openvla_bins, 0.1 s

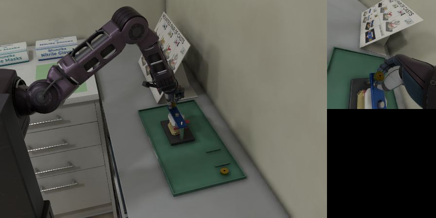R 34 -19 1422, 4 82 57, 37 -54 75, 23, tips 13 22 105, 20 59 106, 5 57 105, -8 34 55, -18 33 50. Base. Camera 903, -3 -82 -57

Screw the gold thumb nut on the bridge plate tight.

128 128 128 128 128 128 22 129 131 126 128 126 127 128 126 127 128 128 126 128 128 127 128 128 128
